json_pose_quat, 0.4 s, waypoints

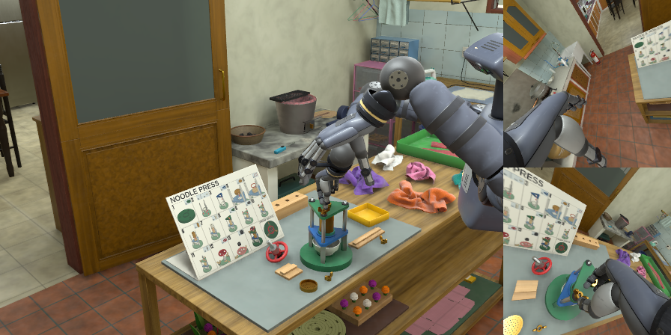R 515 -98 247, 1 1 -100, 45 -89 0, 9, tips 15 30 124, 15 64 125, 6 43 74, -10 41 66, -21 39 60. L 415 475 579, 0 0 -100, -100 0 0, 96, tips 15 12 123, 21 -106 124, 4 -106 125, -13 -107 122, -28 -104 102. Base. Camera 317 1412 978, 25 -89 -37, -97 -26 -3
{"right": {"position": [0.515, -0.098, 0.247], "rotation": [0.003, -0.973, -0.230, -0.003], "gripper": 0.009, "thumb": [0.015, 0.030, 0.124], "index": [0.015, 0.064, 0.125], "middle": [0.006, 0.043, 0.074], "ring": [-0.010, 0.041, 0.066], "little": [-0.021, 0.039, 0.060]}, "left": {"position": [0.415, 0.475, 0.579], "rotation": [0.000, -0.707, 0.707, 0.000], "gripper": 0.096, "thumb": [0.015, 0.012, 0.123], "index": [0.021, -0.106, 0.124], "middle": [0.004, -0.106, 0.125], "ring": [-0.013, -0.107, 0.122], "little": [-0.028, -0.104, 0.102]}, "base": [0.000, 0.000, 0.000]}

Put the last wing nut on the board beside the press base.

{"right": {"position": [0.514, -0.099, 0.226], "rotation": [0.001, -0.983, -0.184, 0.001], "ring": [-0.010, 0.041, 0.065]}}
